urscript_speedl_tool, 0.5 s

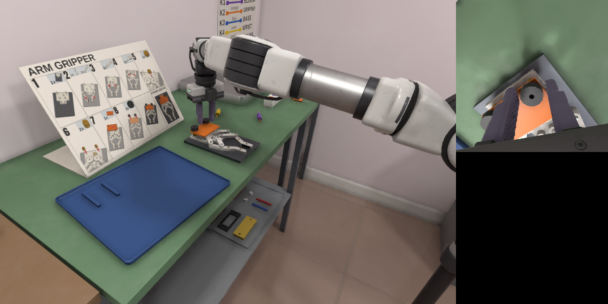R -59 411 860, 0 100 0, 84 0 54, 32. Base. Camera 467, 2 53 85, 100 -4 0

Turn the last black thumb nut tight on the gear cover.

speedl(in_tool([-0.002, 0.000, 0.000, -0.01, 0.00, -2.04]), a=5)
rq_move(180)
set_base([0.000, 0.000, 0.000])
